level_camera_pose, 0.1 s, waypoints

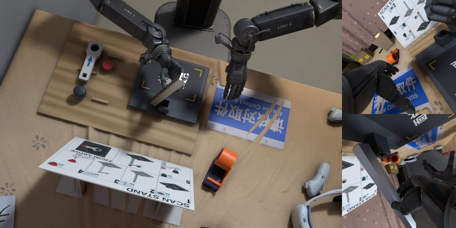R 82 982 398, -18 -38 -91, 89 34 -32, 16, tips 12 25 104, 17 53 106, 3 54 105, -10 42 100, -24 47 92. L 287 1046 447, 0 100 0, 8 0 100, 81, tips 13 10 103, 18 -89 104, 3 -90 105, -11 -90 102, -24 -88 86. Base. Camera 1164, 9 95 30, 100 -9 0
R521745349482462409589534468016t500500500i500500500m500500500r500500500l500500500 L572762362500600500508500600081t500500500i500500500m500500500r500500500l500500500 B500500500

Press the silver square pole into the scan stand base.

R521747349482462409589534468000t504532485i500475488m500487494r500501500
